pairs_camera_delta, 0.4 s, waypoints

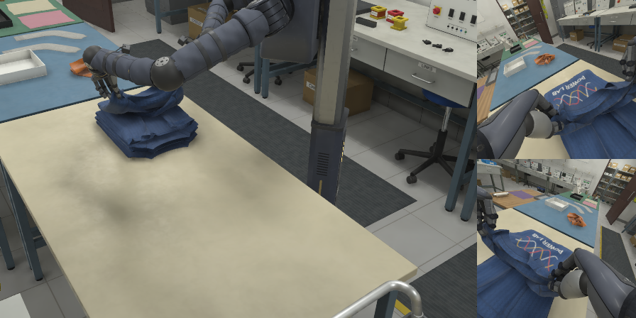R -230 -277 1920, -26 92 29, -67 -39 63, 0, tips 16 37 126, 23 51 126, 4 53 126, -12 47 122, -28 49 109. L -419 -227 1820, 27 74 62, 41 49 -77, 0, tips 14 -39 126, 17 -54 126, 5 -51 127, -13 -47 122, -28 -49 109. Base. Camera 1783, 0 -84 -54

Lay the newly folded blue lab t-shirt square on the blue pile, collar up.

R: position x=+4 y=+0 z=-2 rotation rx=+1.2 ry=-4.3 rz=-0.5 thumb thumb_x=+2 thumb_y=+33 thumb_z=-15 index index_x=-4 index_y=-18 index_z=-8 middle middle_x=+1 middle_y=-9 middle_z=-5 ring ring_x=+0 ring_y=+1 ring_z=+0 little little_x=+0 little_y=+1 little_z=+0 | L: position x=+1 y=+7 z=-4 thumb thumb_x=+4 thumb_y=-33 thumb_z=-15 index index_x=+2 index_y=+19 index_z=-7 middle middle_x=+0 middle_y=+12 middle_z=-6 ring ring_x=+0 ring_y=-1 ring_z=+0 little little_x=+0 little_y=+0 little_z=+0 | base forward=+0 left=+0 turn_left=+0.0
